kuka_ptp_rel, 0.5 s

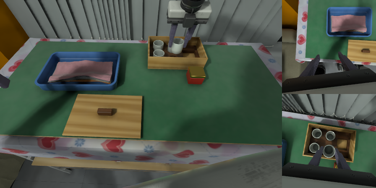R joints 111 38 -116 78 97 -72 53, 612 -276 118, 26 -7 -96, -25 -97 0, 48. L joints 87 63 -61 112 91 -107 44, 443 314 198, 19 -1 -98, -5 -100 0, 80. Torso joints 395. Base. Head -12 53. Camera 142 -16 456, 58 -13 -80, -22 -98 0

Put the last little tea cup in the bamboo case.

R: PTP_REL {A1 -1.20, A2 0.08, A3 -0.17, A4 0.33, A5 -0.88, A6 1.13, A7 0.58}
R: GRIP(41.3)
